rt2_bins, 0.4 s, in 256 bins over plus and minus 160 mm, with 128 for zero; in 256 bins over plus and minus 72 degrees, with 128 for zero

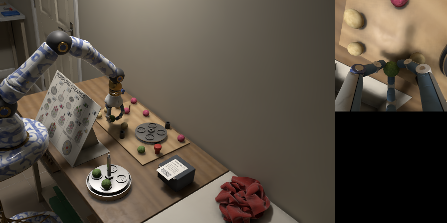R 549 -29 922, -5 8 -100, 0 -100 -8, 31, tips 0 -23 146, 21 12 146, -21 12 146. Base. Camera -181 -1222 1861, 58 62 -53, 77 -64 9

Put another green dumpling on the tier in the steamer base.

0 114 64 147 128 128 128 226 128 128 128 128 128 128 128 128 128 128 128 128
